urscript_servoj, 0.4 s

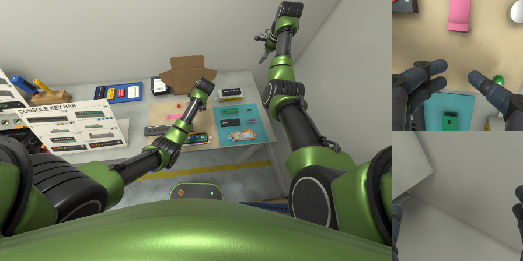R joints 10 60 50 0 -105 0, 859 -358 308, 70 -12 -71, 69 -12 71, 126, tips 0 -75 146, 12 74 147, -12 74 147. L joints -27 27 75 -20 -72 -146, 621 -21 78, -8 0 -100, 99 11 -8, 24, tips 0 21 145, 12 -20 147, -12 -20 147. Torso joints 654. Camera 97 0 835, 43 1 -90, 2 -100 0
servoj([0.1740, 1.0431, 0.8762, 0.0015, -1.8264, 0.0003]) # right
rq_move(0) # right
set_thumb([0.000, -0.075, 0.146]) # right
set_index([0.012, 0.074, 0.147]) # right
set_middle([-0.012, 0.074, 0.147]) # right
servoj([-0.4741, 0.4664, 1.3099, -0.3487, -1.2580, -2.5424]) # left
rq_move(207) # left
set_thumb([0.000, 0.021, 0.145]) # left
set_index([0.012, -0.020, 0.147]) # left
set_middle([-0.012, -0.020, 0.147]) # left
set_torso([0.654])

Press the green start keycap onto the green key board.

servoj([0.1740, 1.0408, 0.8824, 0.0019, -1.8300, 0.0001]) # right
servoj([-0.4635, 0.7634, 0.7306, -0.4324, -0.9894, -2.3687]) # left
rq_move(208) # left
set_thumb([0.000, 0.020, 0.145]) # left
